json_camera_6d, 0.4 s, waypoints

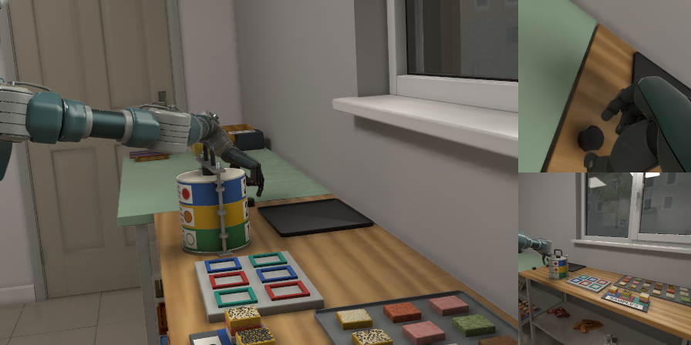R -31 57 1847, 7 98 18, 100 -7 1, 28, tips 15 17 124, 15 76 126, 6 44 74, -10 40 66, -21 39 60. Base. Camera 1272, -7 -98 -18
{"arm": {"position": [-0.031, 0.057, 1.847], "rotation": [-0.028, -0.181, 0.983, 0.997, -0.073, 0.015], "gripper": 0.028, "thumb": [0.015, 0.017, 0.124], "index": [0.015, 0.076, 0.126], "middle": [0.006, 0.044, 0.074], "ring": [-0.010, 0.040, 0.066], "little": [-0.021, 0.039, 0.060]}, "base": [0.000, 0.000, 0.000]}

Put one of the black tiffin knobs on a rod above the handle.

{"arm": {"position": [-0.029, 0.074, 1.850], "rotation": [-0.028, -0.181, 0.983, 0.997, -0.074, 0.014], "gripper": 0.016, "thumb": [0.015, 0.027, 0.123], "index": [0.015, 0.065, 0.125], "middle": [0.006, 0.044, 0.072], "ring": [-0.010, 0.040, 0.063], "little": [-0.021, 0.039, 0.058]}, "base": [0.000, 0.000, 0.000]}
